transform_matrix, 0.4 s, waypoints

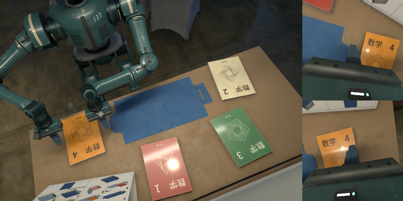R 494 -315 916, 43 0 -90, 1 -100 0, 0. L 498 -81 913, 44 2 -90, 3 -100 -1, 0. Base. Camera 948 84 1878, -46 8 -89, 34 94 -9
right matrix: 0.902 0.008 0.432 0.494 0.008 -1.000 0.002 -0.315 0.432 0.002 -0.902 0.916; gripper: 0.000
left matrix: 0.900 0.026 0.436 0.498 0.020 -1.000 0.020 -0.081 0.436 -0.009 -0.900 0.913; gripper: 0.000
base: 0.000 0.000 0.000

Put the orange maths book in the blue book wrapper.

right matrix: 0.902 0.007 0.432 0.494 0.008 -1.000 0.001 -0.315 0.432 0.003 -0.902 0.916
left matrix: 0.900 0.026 0.436 0.497 0.020 -1.000 0.019 -0.081 0.436 -0.009 -0.900 0.913
base: -0.008 -0.027 0.000
